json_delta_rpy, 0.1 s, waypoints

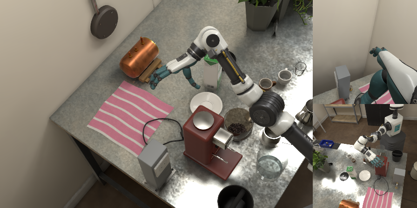R 531 -546 429, 25 52 -82, 96 -2 29, 96, tips 15 -36 106, 21 130 107, 4 130 108, -13 131 104, -31 125 83. Camera 569 232 1629, 3 -52 -85, -99 13 -11

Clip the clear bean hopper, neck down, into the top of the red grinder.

{"arm": {"position": {"x": -29.8, "y": -46.1, "z": -32.1}, "rotation": {"roll": -0.9, "pitch": 1.6, "yaw": -4.5}, "thumb": {"thumb_x": 0.1, "thumb_y": 0.0, "thumb_z": -0.1}, "index": {"index_x": -0.1, "index_y": 0.6, "index_z": 0.4}, "middle": {"middle_x": 0.1, "middle_y": -0.3, "middle_z": 0.1}, "ring": {"ring_x": 0.1, "ring_y": 0.8, "ring_z": -0.2}, "little": {"little_x": 0.1, "little_y": 0.7, "little_z": 0.4}}}
